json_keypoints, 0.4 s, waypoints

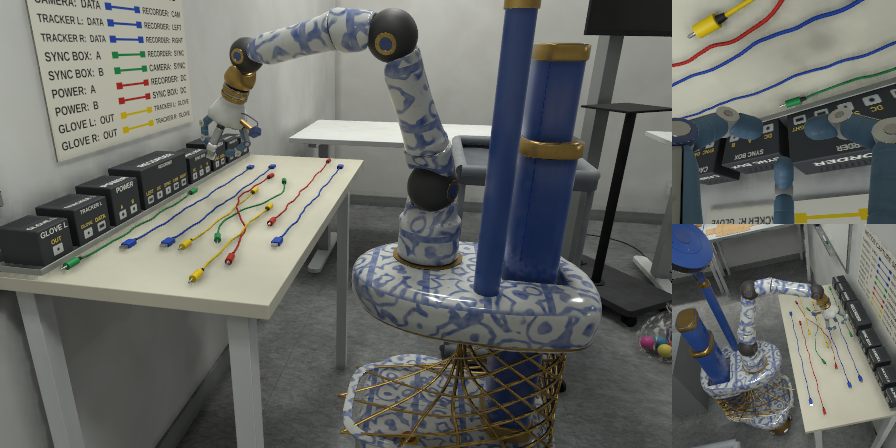R 577 -14 908, 42 -13 -90, 76 60 26, 40, tips 0 -28 133, 24 14 133, -24 14 133. Base. Camera 74 1070 1156, 18 -92 -35, -98 -19 1
{"arm": {"points": [527.1, 2.4, 1016.1, 554.6, -31.7, 900.5, 599.8, 4.3, 916.1], "thumb": [0.0, -28.0, 132.8], "index": [24.0, 13.9, 132.6], "middle": [-24.2, 13.9, 132.6]}, "base": [0.0, 0.0, 0.000]}

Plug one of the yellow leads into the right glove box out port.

{"arm": {"points": [530.1, 7.2, 1013.0, 543.6, -24.6, 894.3, 597.2, -3.3, 909.6], "thumb": [0.0, -28.5, 132.8], "index": [23.5, 13.4, 132.5], "middle": [-24.7, 13.6, 132.6]}, "base": [0.0, -0.1, 0.000]}
